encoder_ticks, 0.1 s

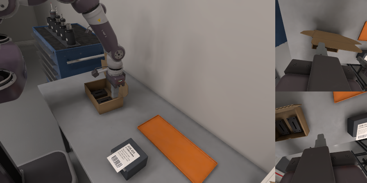R joints 5 35 30 85 0 29 -5, 474 -222 201, 0 0 -100, 1 -100 0, 0. L joints -15 44 5 81 -3 42 18, 561 64 306, 15 0 -99, 2 -100 1, 0. Torso joints 857. Base. Camera 190 -777 683, 49 64 -59, 83 -54 9
2099,2452,2388,3017,2047,2383,1993,0,1879,2544,2108,2966,2014,2527,2253,0,857,0,0,2048

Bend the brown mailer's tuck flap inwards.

2099,2452,2387,3016,2047,2385,1993,0,1879,2542,2117,2978,2014,2513,2254,0,856,0,0,2048
